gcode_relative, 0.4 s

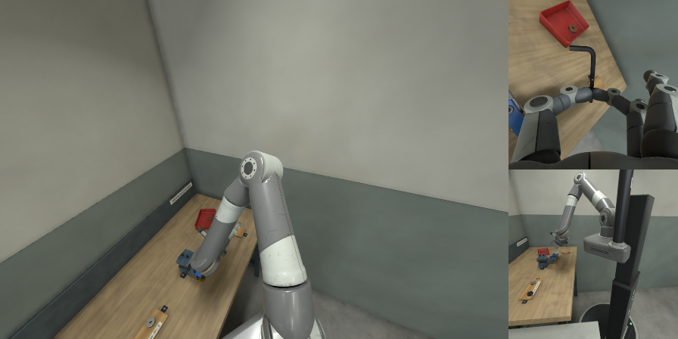R 581 5 158, 70 -39 -60, 3 -82 57, 0, tips 0 -14 158, 30 95 176, 0 7 161, -30 95 176. Base. Camera 18 115 937, 73 -39 -56, -47 -88 0

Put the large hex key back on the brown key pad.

G91 G1 X-8.0 Y-32.2 Z-15.8 A16.3 B7.9 C-11.4 S0.0
